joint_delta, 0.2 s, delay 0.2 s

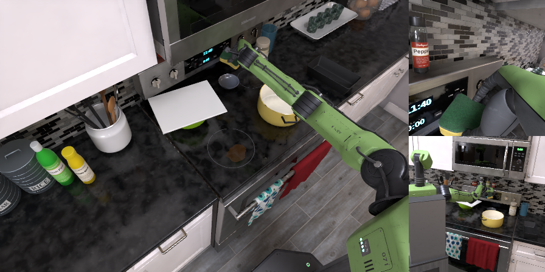R joints 38 62 46 -56 87, 463 -836 228, 42 -40 -82, -31 -91 29, 46, tips 16 14 125, 21 75 126, 4 75 126, -13 70 122. Torso joints 809. Camera 467 167 992, 7 -58 -81, -99 -12 -1

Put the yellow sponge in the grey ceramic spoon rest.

R656505300670405485t499505500i500497500m500498499r500498500
